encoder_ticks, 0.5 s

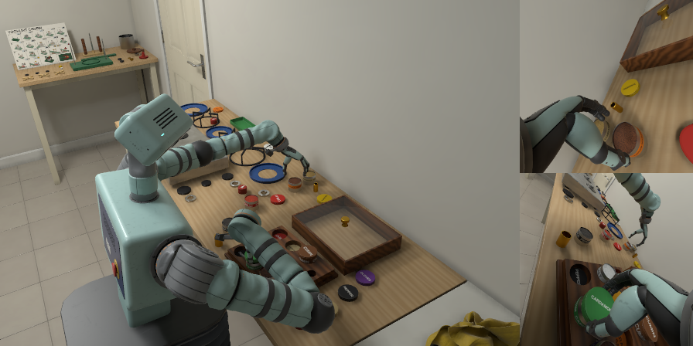R joints 56 31 -62 135 68 -108 88, 323 20 76, 0 0 -100, 71 71 0, 51, tips 12 7 104, 20 71 106, 5 71 105. L joints 65 46 -32 41 99 -73 -15, 680 357 77, 0 0 -100, -87 50 0, 63, tips 13 -1 105, 20 -77 105, 6 -77 105. Torso joints 256. Base. Camera -120 -917 969, 39 77 -51, 88 -47 -4
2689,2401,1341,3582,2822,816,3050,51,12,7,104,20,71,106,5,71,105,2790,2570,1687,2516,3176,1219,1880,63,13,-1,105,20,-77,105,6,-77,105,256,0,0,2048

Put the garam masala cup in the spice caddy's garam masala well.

2675,2397,1332,3571,2795,832,3035,36,14,25,103,19,61,105,5,63,104,2775,2549,1691,2487,3165,1252,1841,63,13,-3,105,20,-76,105,5,-76,105,256,0,0,2048
